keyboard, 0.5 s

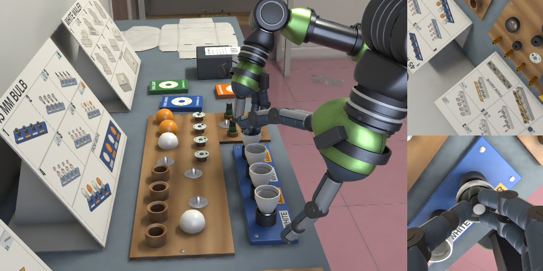R 90 498 1000, 4 100 6, 65 -8 76, 5, tips 0 -11 145, 12 11 147, -12 11 146. L 76 333 534, -63 65 43, 25 69 -68, 126, tips 0 75 145, 12 -74 147, -12 -74 147. Base. Camera 581, -1 46 89, 100 2 0

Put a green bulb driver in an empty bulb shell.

R> a1 r2 z9 thumb 0 -8 1 index 0 8 1 middle 0 7 1
